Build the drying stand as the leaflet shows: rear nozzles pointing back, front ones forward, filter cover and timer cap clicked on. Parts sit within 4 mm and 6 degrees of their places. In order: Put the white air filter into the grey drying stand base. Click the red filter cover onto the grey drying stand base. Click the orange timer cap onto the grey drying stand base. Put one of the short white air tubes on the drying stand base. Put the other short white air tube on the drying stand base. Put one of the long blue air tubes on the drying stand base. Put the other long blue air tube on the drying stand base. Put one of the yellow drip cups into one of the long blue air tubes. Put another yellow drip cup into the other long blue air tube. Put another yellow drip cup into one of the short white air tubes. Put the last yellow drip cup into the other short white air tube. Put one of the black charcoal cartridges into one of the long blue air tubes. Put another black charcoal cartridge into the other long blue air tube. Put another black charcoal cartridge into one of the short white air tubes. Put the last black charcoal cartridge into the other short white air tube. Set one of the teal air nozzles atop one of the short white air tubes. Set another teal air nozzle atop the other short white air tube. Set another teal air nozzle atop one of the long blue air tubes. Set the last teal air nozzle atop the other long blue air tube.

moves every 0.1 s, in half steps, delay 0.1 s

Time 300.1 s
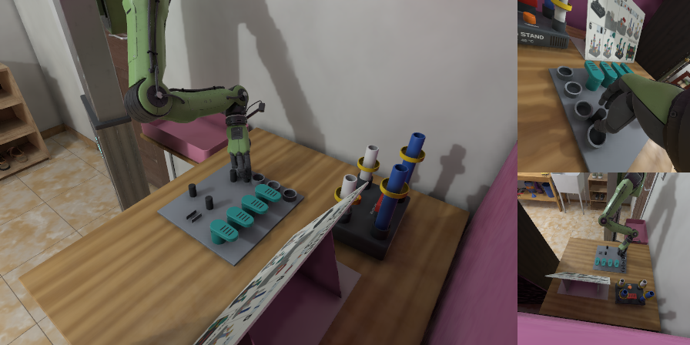C537 R493651451511599491501491400033t515523625i524570626m506570626r490541566e435585433

hold
Rt500505500i500495500m500495500
Rt500506500i500494500m500494500
Rt500506500i500494500m500494500
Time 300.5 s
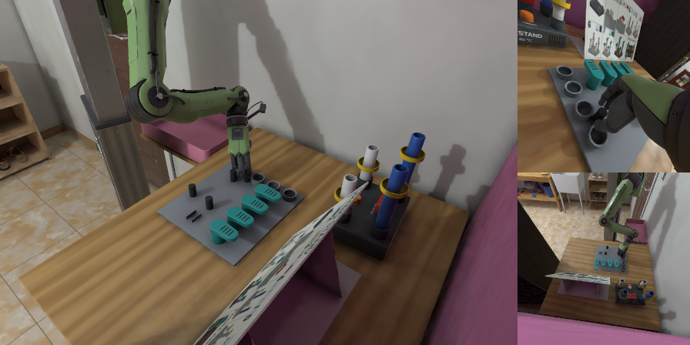C537 R493652451510599491500491400028t515525625i524568626m506568626r490541566e435586433

Rt500506500i500494500m500494500
Rt500505500i500494500m500494500
Rt500505500i500494500m500494500
Rt500502499i500498499m500498499
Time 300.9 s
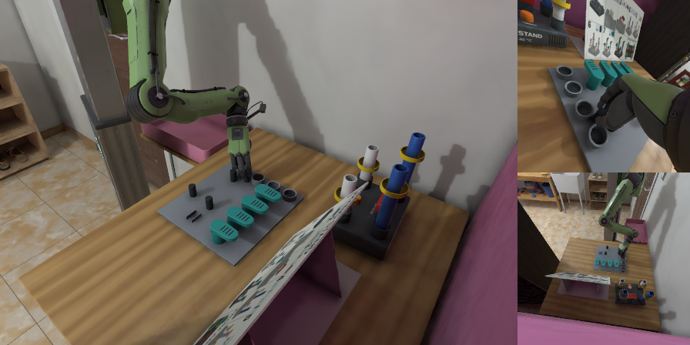C537 R493652451510599491500491400016t515530625i524561626m506562626r490541566e435586433

Rt501509497i499497498m500496497
Rt502516494i499494497m500493496r500500497
Rt502521493i498491497m500491496
Rr500500497
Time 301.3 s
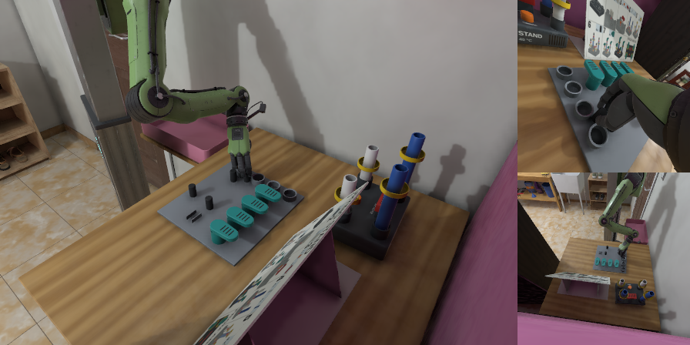C537 R493652451510599491500491400013t515532624i524560625m506561625r490541564e435586433

R500494500500496500500t501518494r500500497
R500486500500490500500
R498480499500484500500r500500497
R498476499500480500500
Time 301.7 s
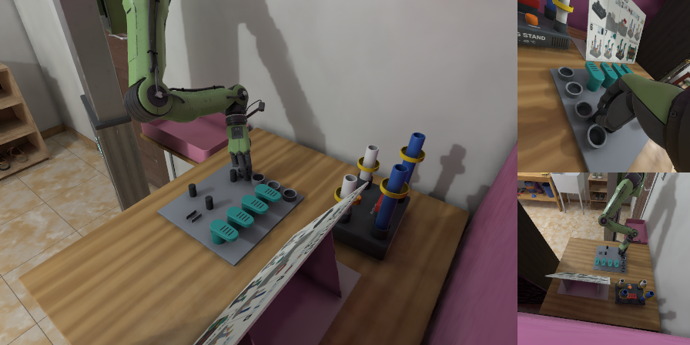C537 R493650451511599492504491400013t515533624i524560625m507561625r490541561e435585432

R500476500500480500500m499490496r500501497
R500480500500484500500
R500486500500488500500
R500490500500490500500r500501498
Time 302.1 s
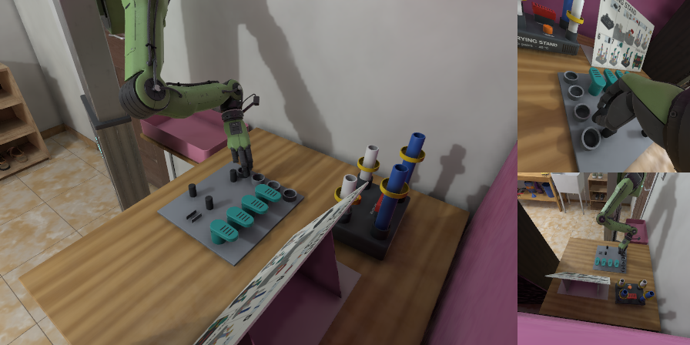C537 R493646451512599493517491402013t515533624i524560625m506561625r490542558e436579427

hold
hold
hold
R503496502500498500500
R507490501498494499500
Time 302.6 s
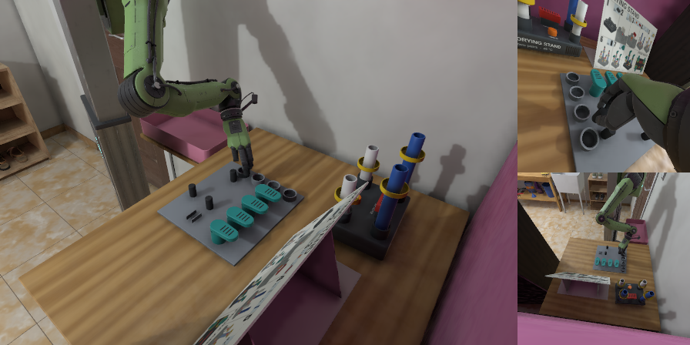C537 R493645451512599493520491402013t515533624i524560625m506561625r490542556e436577426

R522480497495492496500
R537470496494490495500
R552462495489490494500
R562458493488492493500
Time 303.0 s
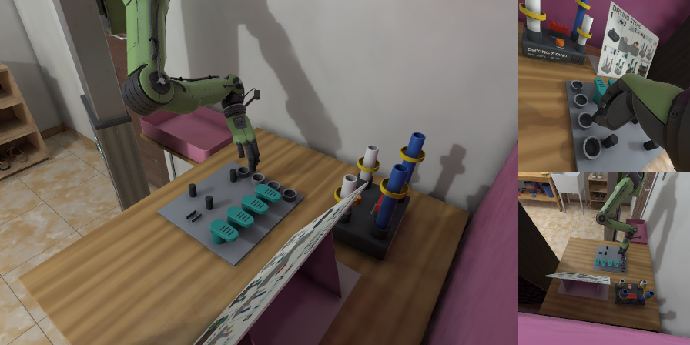C537 R498640450515598491526487404013t515533624i524560625m506561625r490542556e440575424

R567456492486494492500
R569456491486494492500
R564458490487496494500
R561462490488498496500
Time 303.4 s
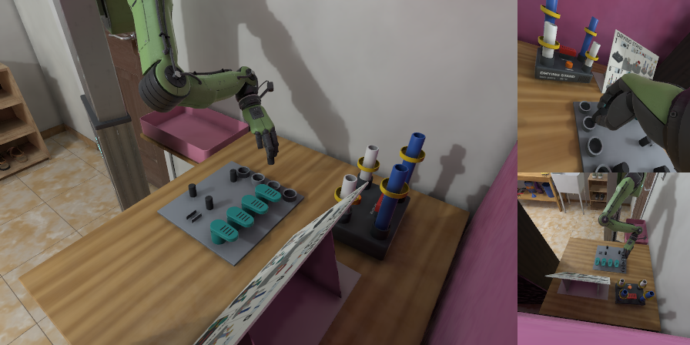C537 R512631449521596483529477407013t515533624i524560625m506561625r490542556e449573424

R557468489490502497500
R553476488491504498500
R547484489496506499500
R543488491497506500500
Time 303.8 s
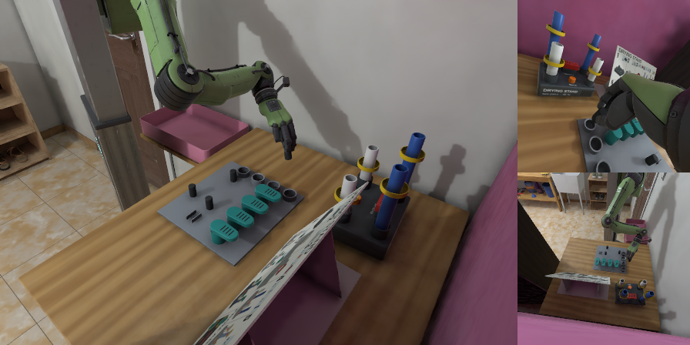C537 R524625446521595476528471408013t515533624i524560625m506561625r490542556e457573427

R539492493499508502500
R539494493499510502500
R536494493500510503500
R535492495502510501500
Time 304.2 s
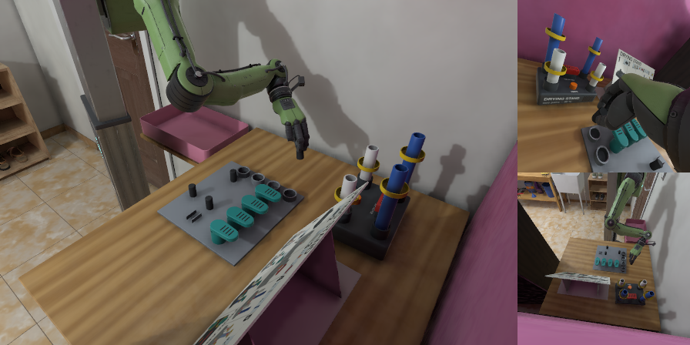C537 R532624445519595474522470407013t515533624i524560625m506561625r490542556e462576432

R528492497503510500500
R522492497501508498500
R517494498500506500500
R511494499500504500500
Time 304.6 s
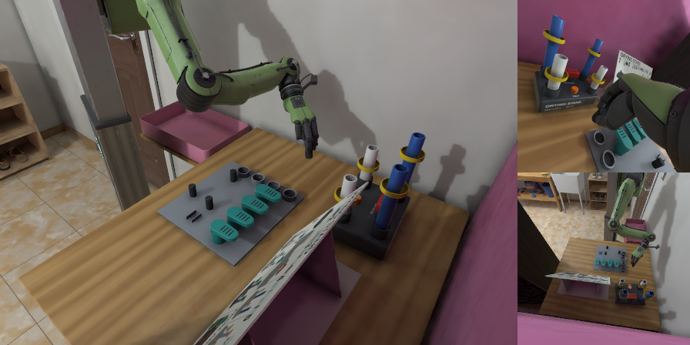C537 R538623444517595474516471406013t515533624i524560625m506561625r490542556e466578436

R506496499
hold
hold
hold
B500500495
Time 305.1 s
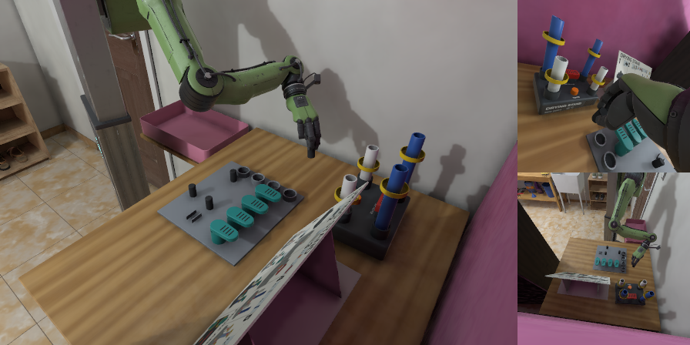C537 R539622444516595474515471405013t515533624i524560625m506561625r490542556e467578437

B500500482
B500500463
B500500446
R498502496 B500500437
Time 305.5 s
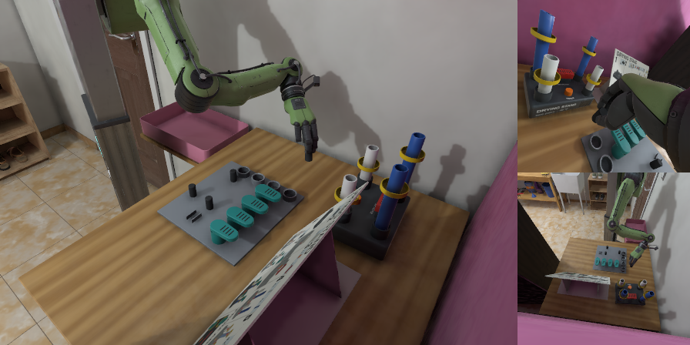C537 R535622437515595473511471405013t515533624i524560625m506561625r490542556e463578433

B500500437
B500500444
B500500459
R501498503 B500500479
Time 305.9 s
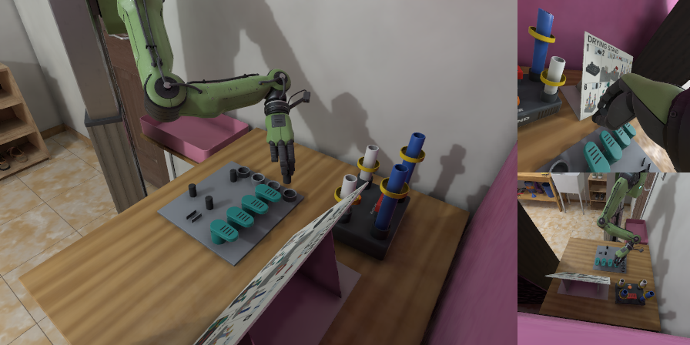C537 R519622413510595471494471404013t515533624i523560625m506561625r490542556e447578423

R501498503
R503498503
hold
hold
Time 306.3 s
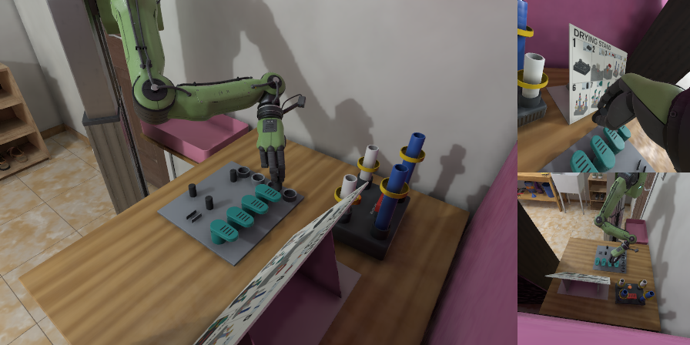C537 R515622409509595471490471405013t515533624i523560625m506561625r490542556e444578421

hold
R513490495499500502500
R529480489499498506500
R548464480500496511500
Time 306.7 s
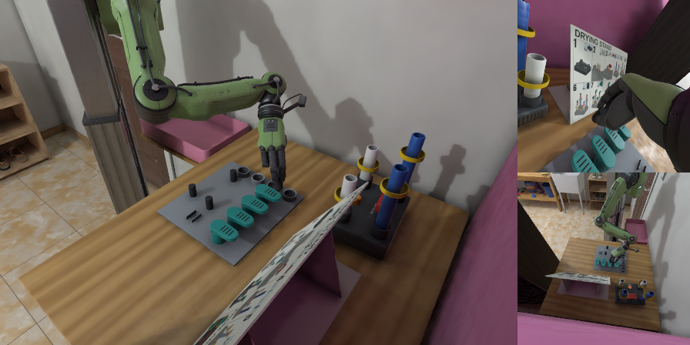C537 R516622409509595471491471405013t515533624i523560625m506561625r490542556e445578421

R561452474503494514500
R568440469504492515500
R569436467506492516500
R567434466509490515500
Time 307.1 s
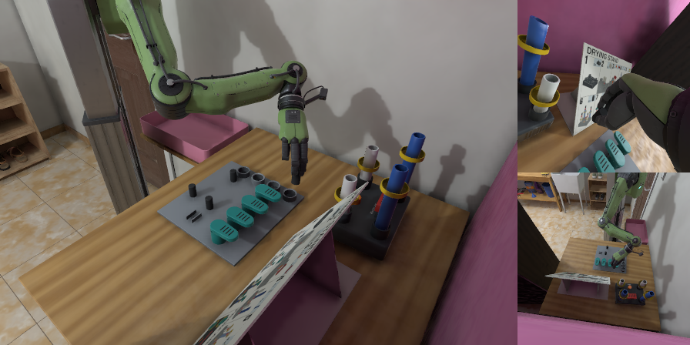C537 R527613404501596472497472404013t515533624i523560625m506561625r490542556e455576424

R567434466510486511500
R565438467511484509500
R563440466512482507500
R561444470512482503500
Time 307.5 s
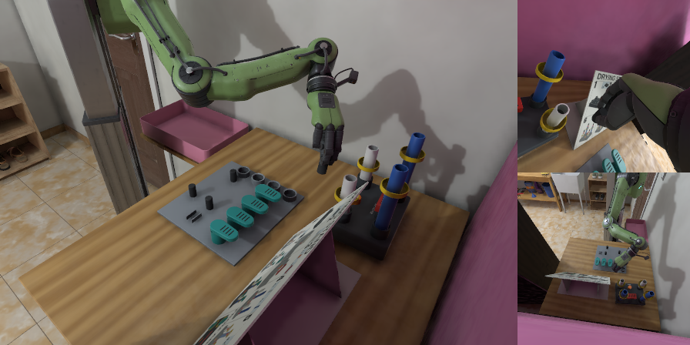C537 R541599397493598479507480402013t515533624i523560625m506561625r490542556e468570427

R561448470511480500500
R559454471510480498500
R558458473511480496500
R558464477510480491500
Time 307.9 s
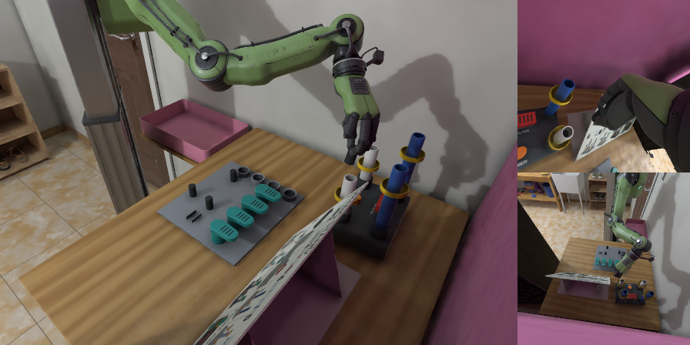C537 R553589391494599487521489403013t515533624i523560625m506561625r490542556e479562430

R557470479509482489500
R555478485506484487500
R553484488506484485500
R549496493505488485500
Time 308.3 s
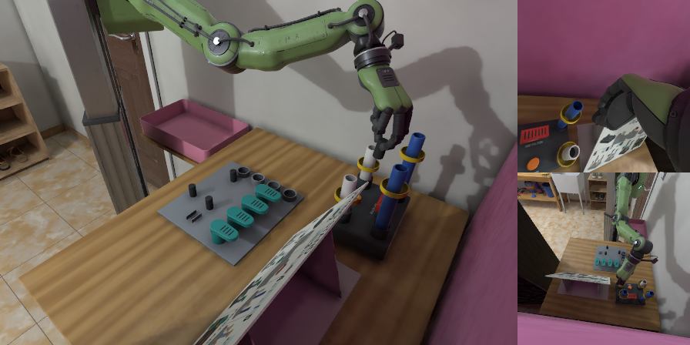C537 R565582387501600494533494406013t515533624i523560625m506561625r490542556e486553434

R541504496504490486500
R531514498503494488500
R522518499
R511520500502498496500e503498508
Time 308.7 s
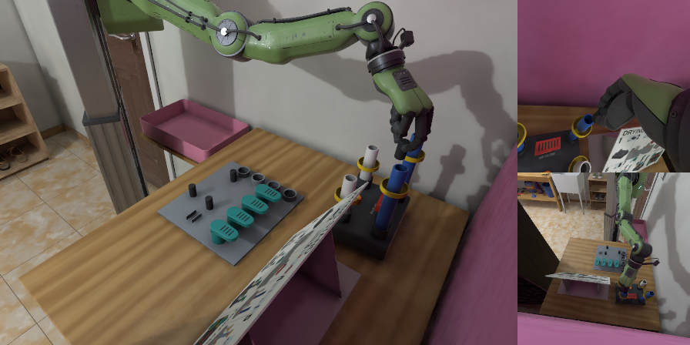C537 R574583386511599498539494408013t515533624i523560625m506561625r490542556e490549437

R504516502t500518494r500501500
R501512503501500498500
hold
hold
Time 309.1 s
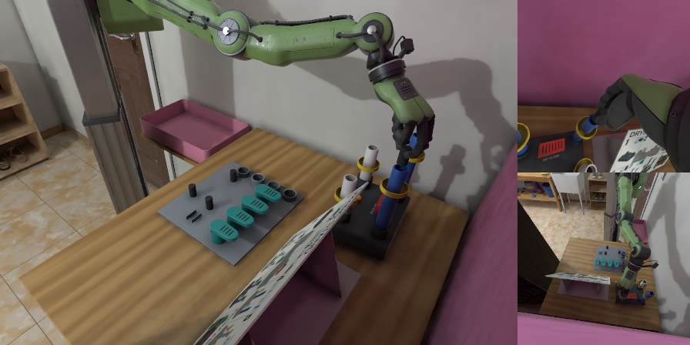C537 R576586386513599499540494408013t514533624i523560625m506561625r490543556e491548438

hold
R498504499499498502500
R500510500
R500512500
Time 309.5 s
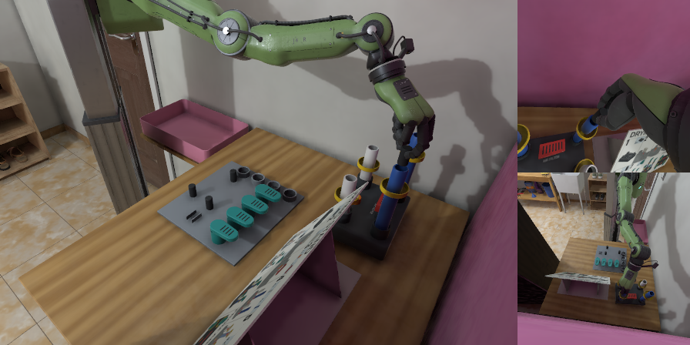C537 R576587386512599499540494408013t514533624i523560625m506561625r490543556e491548438

R500510500
R500510500
R500512500
R499514502
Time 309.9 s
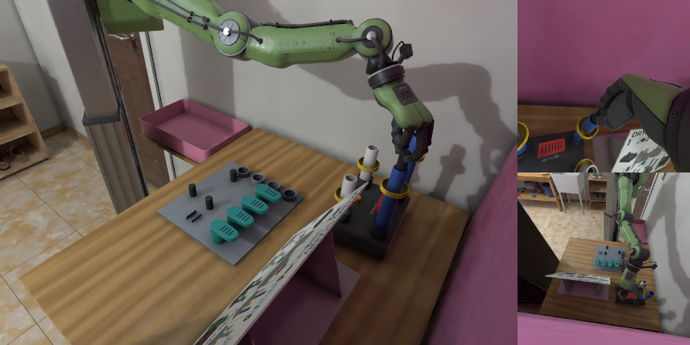C537 R576589386512599499540494409013t514533624i523560625m506561625r490543556e491549438

R500512500
R500508500
hold
hold
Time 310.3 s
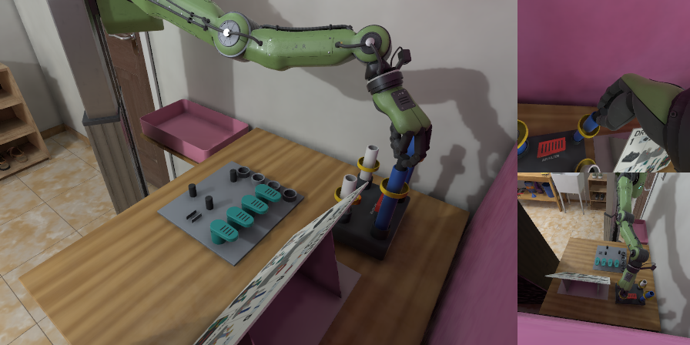C537 R576592386512599499540494409013t514533624i523560625m506561625r490543556e491550438

hold
R500502500t502518494
R500504500
R499506502500498500500
R499508502
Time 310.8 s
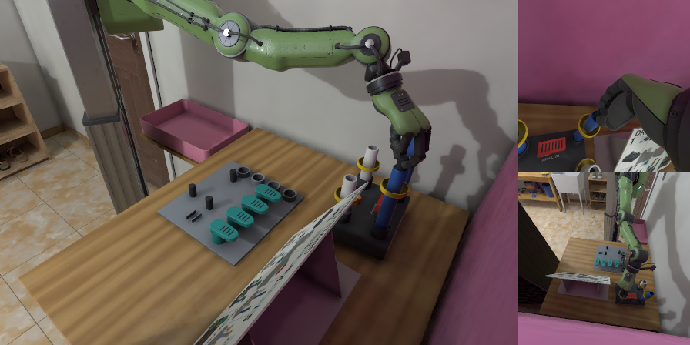C537 R576592386512599499540494409013t514533624i523560625m506561625r490543556e491550438

R500510500
R500510500
R502506501500498500500
R502504501
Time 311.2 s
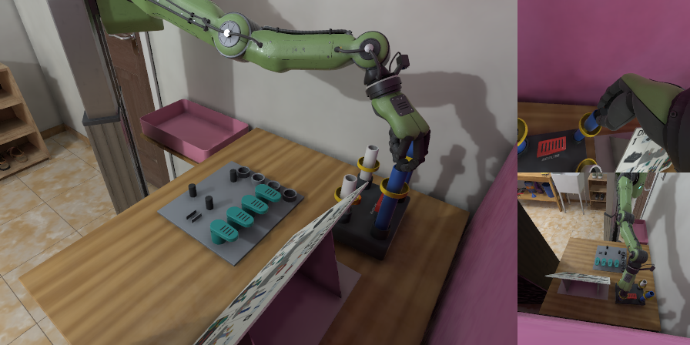C537 R576594386512599499541494409013t514533624i523560625m506561625r490543556e491550438

R503502499500498500500
R501502498500498500500
hold
R500502500
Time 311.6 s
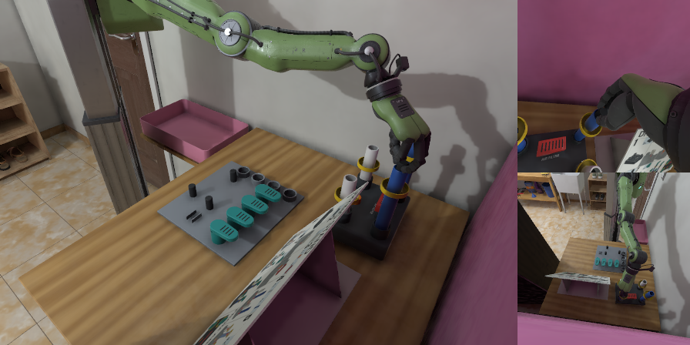C537 R576595385512599499543494410013t514533624i523560625m506561625r490543556e492549439

hold
hold
Rt502514496i499494498m499492497
Rt501505499i500498499m500497499
Rt500499500i500501500m500501500
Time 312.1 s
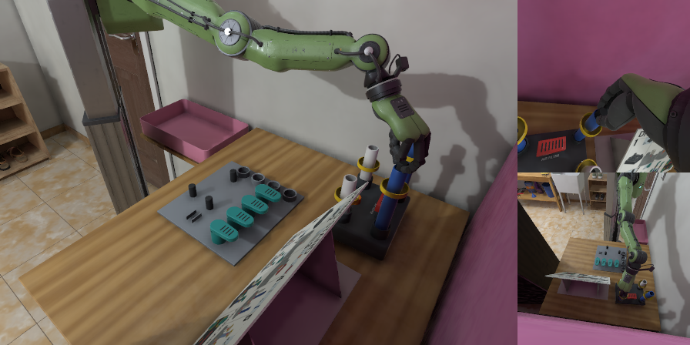C537 R576595385512599499543494410013t514532624i523560625m506561625r490543556e492549439

Rt500498500i500502500m501502500
Rt500497500i500503500m500503500
Rt500496500i500504500m500504500
Rt500492500i500508500m500508500r500498504
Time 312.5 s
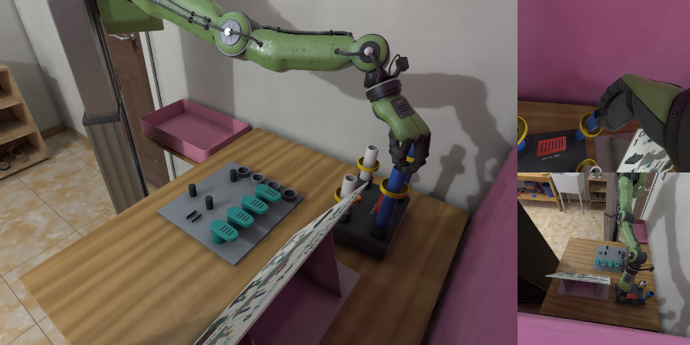C537 R576595385512599499543494410018t514530624i524562625m506563625r490543556e492549439

Rt500494500r500497506
Ri500505500r500498507
Rt501499500m500501500r500499506
R500496500
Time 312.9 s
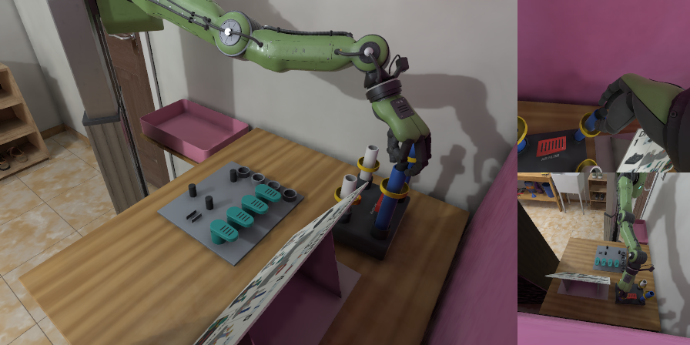C537 R576595385512599499543494410032t514523624i524569625m506570625r490541560e492549439

R500484500r500500503
R499468502
R495448502499502502500r500500501
R486438503500504504500
